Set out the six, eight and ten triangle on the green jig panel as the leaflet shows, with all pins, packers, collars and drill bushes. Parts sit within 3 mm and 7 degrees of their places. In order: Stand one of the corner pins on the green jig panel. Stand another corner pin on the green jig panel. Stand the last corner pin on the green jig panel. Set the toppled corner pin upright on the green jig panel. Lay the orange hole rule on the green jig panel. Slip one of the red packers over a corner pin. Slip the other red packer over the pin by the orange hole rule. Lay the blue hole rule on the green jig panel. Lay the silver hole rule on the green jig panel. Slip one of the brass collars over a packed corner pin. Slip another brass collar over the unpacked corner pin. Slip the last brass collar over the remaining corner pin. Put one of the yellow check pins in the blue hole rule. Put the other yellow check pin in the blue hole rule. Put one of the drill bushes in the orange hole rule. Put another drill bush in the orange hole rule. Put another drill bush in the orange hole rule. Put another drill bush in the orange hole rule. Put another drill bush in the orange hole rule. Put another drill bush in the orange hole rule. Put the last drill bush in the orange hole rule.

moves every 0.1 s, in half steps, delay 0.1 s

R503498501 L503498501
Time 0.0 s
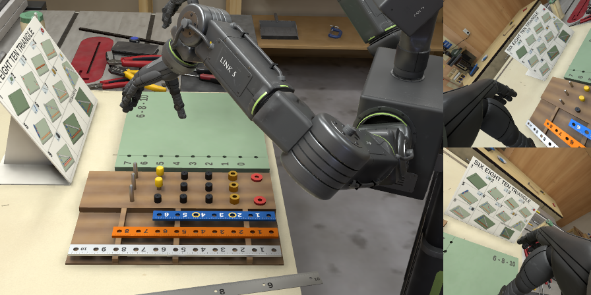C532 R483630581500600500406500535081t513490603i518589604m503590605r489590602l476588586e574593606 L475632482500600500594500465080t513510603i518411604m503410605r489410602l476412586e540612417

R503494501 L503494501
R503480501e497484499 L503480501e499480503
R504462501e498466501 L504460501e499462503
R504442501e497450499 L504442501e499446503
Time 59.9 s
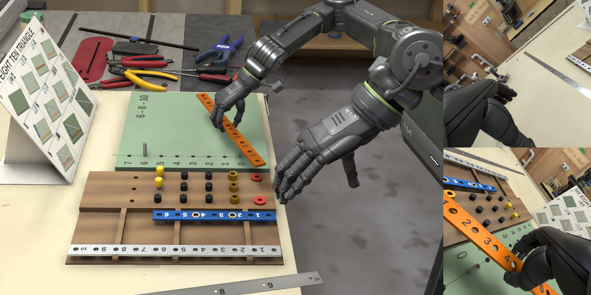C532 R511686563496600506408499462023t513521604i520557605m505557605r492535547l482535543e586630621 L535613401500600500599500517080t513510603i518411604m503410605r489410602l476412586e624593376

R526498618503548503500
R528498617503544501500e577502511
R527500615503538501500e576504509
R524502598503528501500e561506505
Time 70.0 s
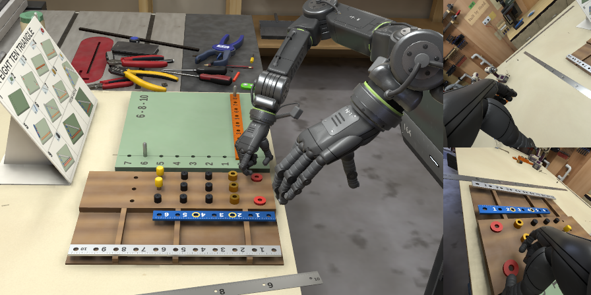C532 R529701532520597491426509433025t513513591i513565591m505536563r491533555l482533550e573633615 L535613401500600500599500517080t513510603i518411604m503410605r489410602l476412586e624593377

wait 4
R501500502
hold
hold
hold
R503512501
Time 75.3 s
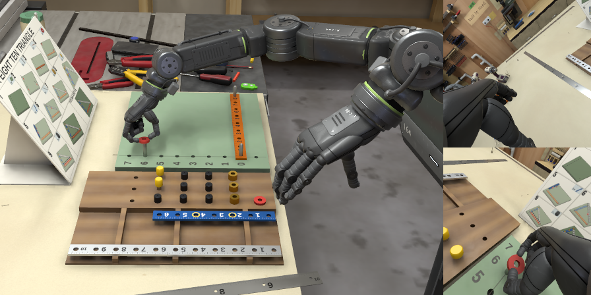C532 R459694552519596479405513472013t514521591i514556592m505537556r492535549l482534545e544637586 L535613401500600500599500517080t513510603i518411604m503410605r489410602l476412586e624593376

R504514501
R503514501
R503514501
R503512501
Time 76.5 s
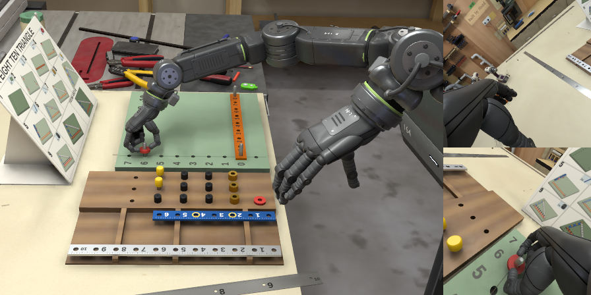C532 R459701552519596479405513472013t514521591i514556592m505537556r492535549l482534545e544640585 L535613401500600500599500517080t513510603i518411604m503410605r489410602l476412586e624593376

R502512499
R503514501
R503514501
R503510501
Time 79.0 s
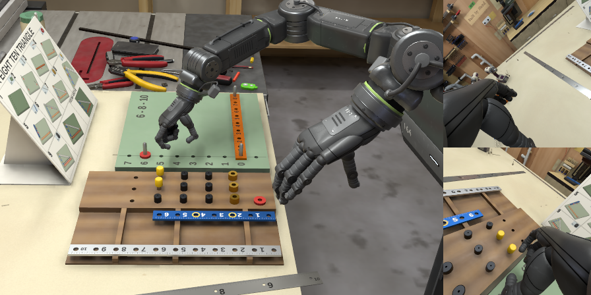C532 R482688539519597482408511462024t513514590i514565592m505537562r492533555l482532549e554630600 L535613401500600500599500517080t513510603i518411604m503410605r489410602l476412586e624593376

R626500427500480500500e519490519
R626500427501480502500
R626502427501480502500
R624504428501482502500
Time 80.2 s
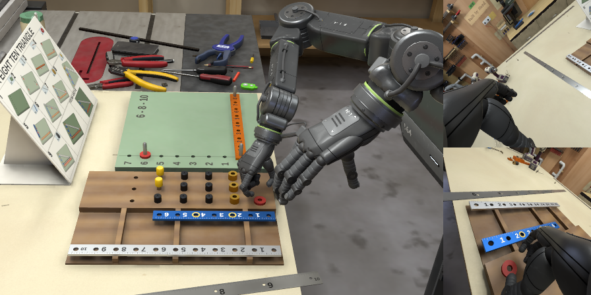C532 R529700510520597488421509440024t513514590i514565592m505537562r492534555l482533550e555635601 L535613401500600500599500517080t513510603i518411604m503410605r489410602l476412586e624593376

hold
hold
hold
R501512502
R500524500501500502500
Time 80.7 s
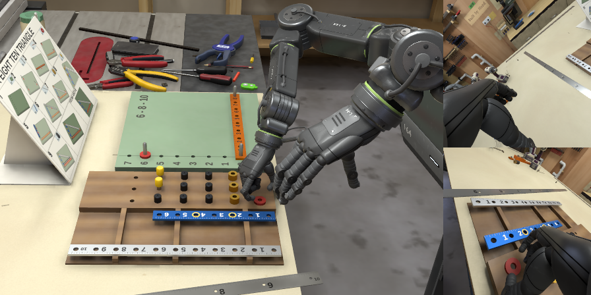C532 R530702510520597488421509439024t513514590i514565592m505537562r492534555l482533550e555636601 L535613401500600500599500517080t513510603i518411604m503410605r489410602l476412586e624594377

R500530500
R501526502t500502500i500497500
R501518502502500499500t500504500i500495500
Ri500495500
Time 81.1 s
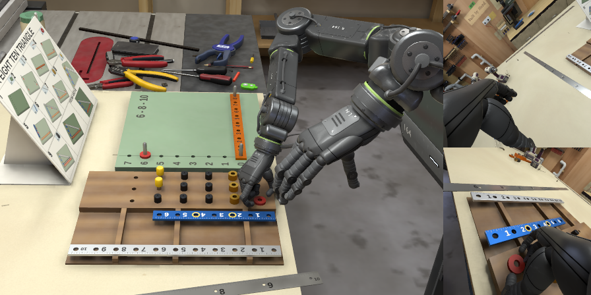C532 R529706510519597488421508439024t513514590i514565592m505537562r492534555l482533550e554638600 L535613401500600500599500517080t513510603i518411604m503410605r489410602l476412586e624594377

Rt500503500i500495500
R503502503500500500500i500496501
R503502503t500502500i500496501
Rt501503500i501496501
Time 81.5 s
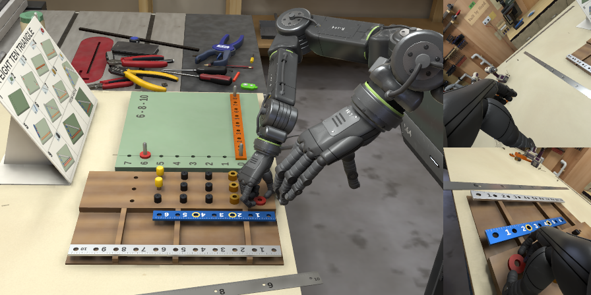C532 R529707510519597489421509439017t513518590i514558591m505537562r492534555l482533550e554638600 L535613401500600500599500517080t513510603i518411604m503410605r489410602l476412586e624594377

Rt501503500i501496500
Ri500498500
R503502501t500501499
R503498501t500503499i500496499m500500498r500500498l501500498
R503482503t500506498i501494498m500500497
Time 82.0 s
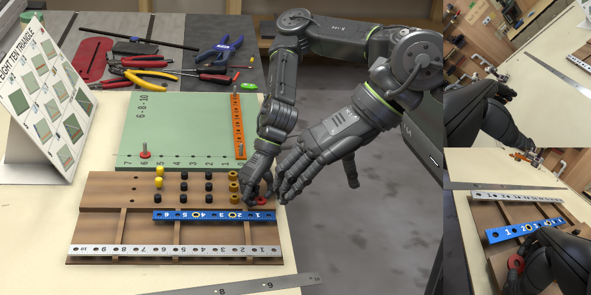C532 R529707510519598489421508439014t514520590i515556591m505537562r492534555l482533550e554638600 L535613401500600500599500517080t513510603i518411604m503410605r489410602l476412586e624594377

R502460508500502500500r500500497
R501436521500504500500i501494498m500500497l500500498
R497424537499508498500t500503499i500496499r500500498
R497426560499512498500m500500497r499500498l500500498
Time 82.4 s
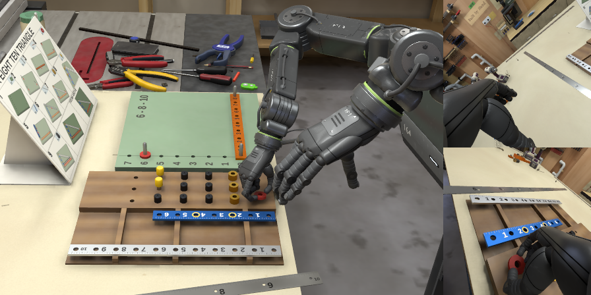C532 R529702511519597489420509440012t514521591i515556591m505537559r492534552l482533548e556636601 L534613401500600500599500517080t513510603i518411604m503410605r489410602l476412586e624594377

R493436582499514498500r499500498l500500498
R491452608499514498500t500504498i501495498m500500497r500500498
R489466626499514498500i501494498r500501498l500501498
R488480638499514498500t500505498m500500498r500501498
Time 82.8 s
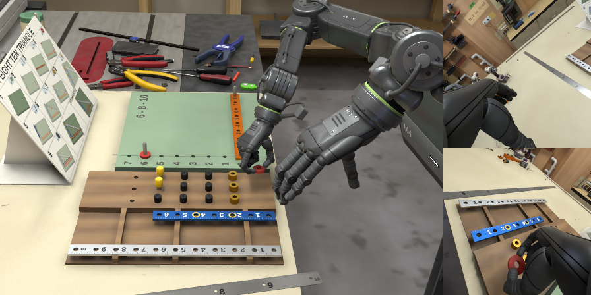C532 R528691523519597487416509446012t514521591i514556591m505537556r492534550l482533545e566631611 L535613401500600500599500517080t513510603i518411604m503410605r489410602l476412586e624594377

R488490645499514498500t500506497i501493497m500501498
R489496647499514498500r500501498l500501499
R487500647501516497500
R487500647501516497500l500501499
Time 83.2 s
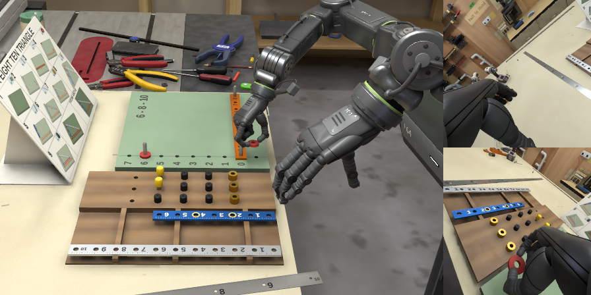C532 R526689543519597485413509452012t514522591i514556592m505538553r492535548l482534544e585631621 L535613401500600500599500517080t513510603i518411604m503410605r489410602l476412586e623594377

R488500649501516497500
R488500649499514498500
R488498649499514498500e559506506
R487498647499514498500e545510502
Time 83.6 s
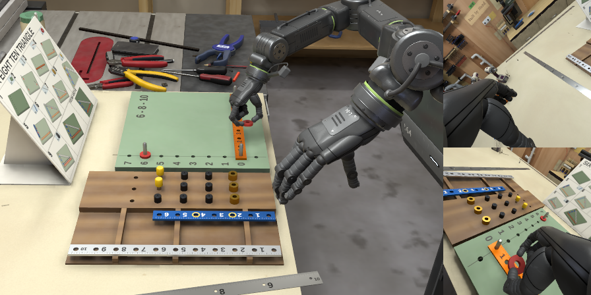C532 R523689570519597482409511461013t514522591i514556592m505538553r492536547l482535543e600631624 L535613401500600500599500517080t513510603i518411604m503410605r489410602l476412586e623594377

R487498647501514497500
R487500647501516497500
R487500647501516497500
R488500649501516497500
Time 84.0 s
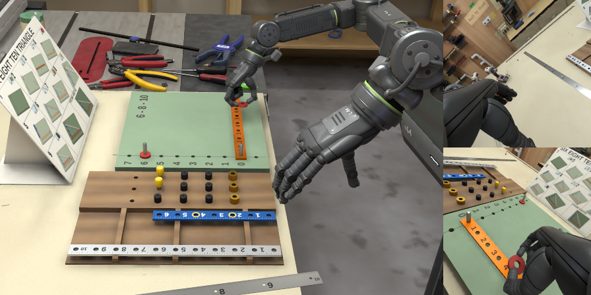C532 R521689591519596480406512467013t514522591i514556592m505538553r492536547l482535543e606632625 L535613401500600500599500517080t513510603i518411604m503410605r489410602l476412586e623593377

R487498647502514499500
R488500645502514499500
R489504634502512499500
R492516604
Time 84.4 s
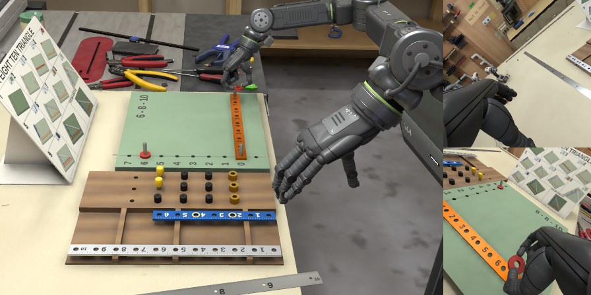C532 R519689619518596478404513476013t514522591i514556592m505538553r492536547l482535543e605632625 L535613401500600500599500517080t513510603i518411604m503410605r489410602l476412586e623593377

R494524571502506499500
R497522537
hold
hold
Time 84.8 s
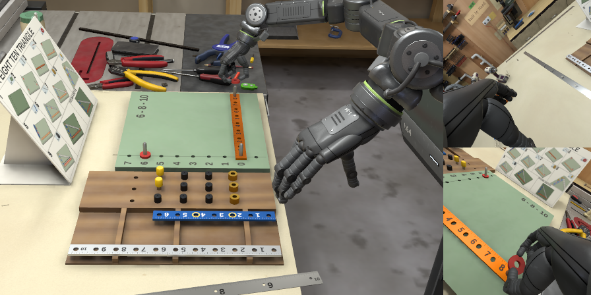C532 R517692633518596477403513480013t514522591i514556592m505538553r492536547l482535543e600631624 L534613401500600500599500517080t513510603i518411604m503410605r489410602l476412586e623593377

Rt499504498i501494498r500501500
Rt499502499i500496499m500500501r500500501
Ri501496499m500499502l501499501
Rr500499502l501499502
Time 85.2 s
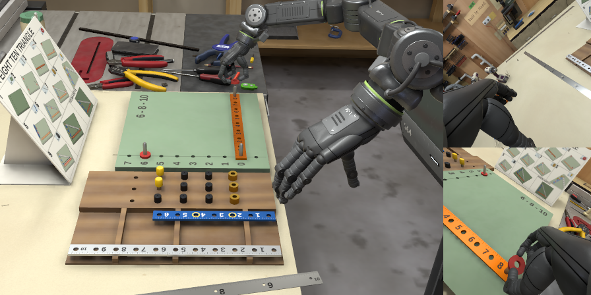C532 R517692634517596478403513481013t514522591i514556592m505538553r492536547l482535543e599631624 L535613401500600500599500517080t513510603i518411604m503410605r489410602l476412586e623593377

Rm500499502
R503498495
hold
hold
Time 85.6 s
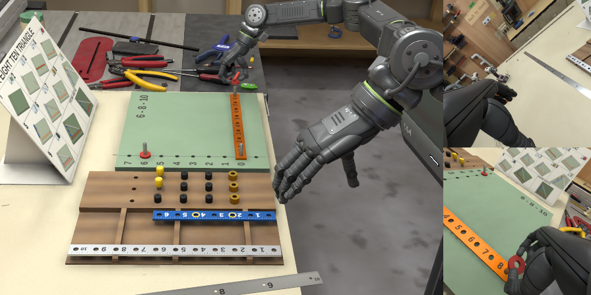C532 R517693634517596478403513481012t513522591i515556592m505537556r492535549l482534545e599631624 L535613401500600500599500517080t513510603i518411604m503410605r489410602l476412586e623593377

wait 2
R502500499
R504502499
R505504496
R505508496
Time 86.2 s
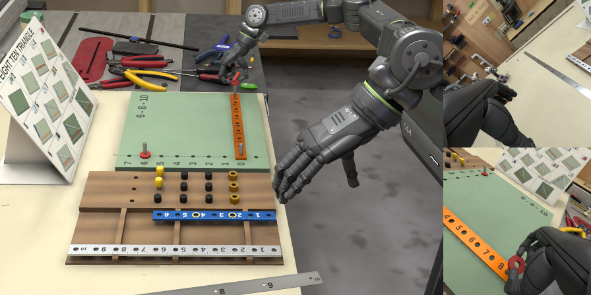C532 R517693633517596478403513481012t513522591i515556592m505537556r492535549l482534545e599631624 L535613401500600500599500517080t513510603i518411604m503410605r489410602l476412586e623593377

R504510499
R504512499
R502512499
R502512499
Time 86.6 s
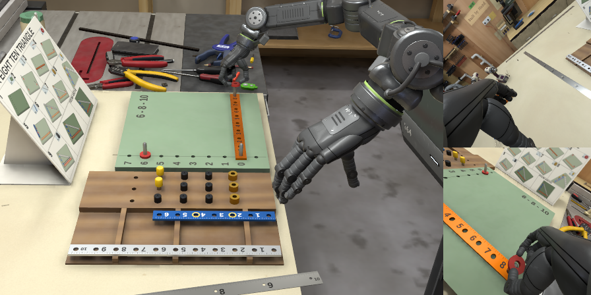C532 R518695633518596478403513481012t513522591i515556592m505537556r492535549l482534545e599632624 L535613401500600500599500517080t513510603i518411604m503410605r489410602l476412586e623593377

R502510499
R502510499
R502512499
R501512497
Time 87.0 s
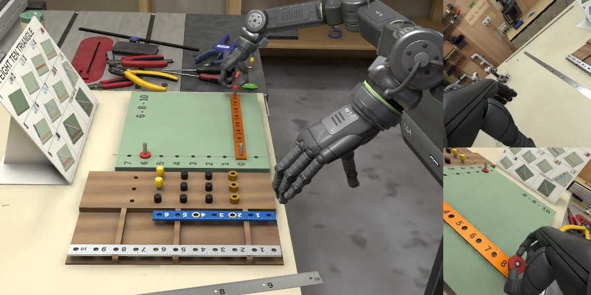C532 R518697633518596478403513481012t513522591i515556592m505537556r492535549l482534545e599632624 L535613401500600500599500517080t513510603i518411604m503410605r489410602l476412586e623593377

R501512497
R501512497t501502498r500500501l500500501
R504512499
R504512499
